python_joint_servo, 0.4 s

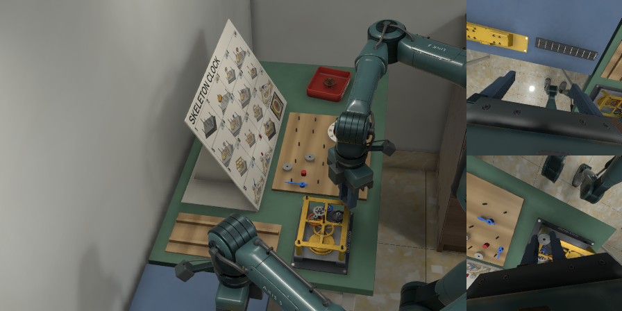R joints 87 35 -94 119 -94 87 46, 363 -95 74, -1 0 -100, -62 79 0, 22. L joints 97 51 -88 85 94 -98 34, 515 307 173, 0 0 -100, 0 -100 0, 110. Torso joints 340. Base. Camera 323 913 1139, 21 -70 -68, -97 -22 -7
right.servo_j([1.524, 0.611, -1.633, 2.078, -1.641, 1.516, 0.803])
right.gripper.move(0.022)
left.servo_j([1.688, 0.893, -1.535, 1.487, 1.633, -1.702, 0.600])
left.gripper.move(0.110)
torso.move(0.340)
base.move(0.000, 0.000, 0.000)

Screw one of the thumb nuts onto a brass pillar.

right.servo_j([1.524, 0.611, -1.621, 2.083, -1.640, 1.528, 1.786])
right.gripper.move(0.000)
left.servo_j([1.694, 0.892, -1.533, 1.485, 1.636, -1.709, 0.600])
torso.move(0.336)
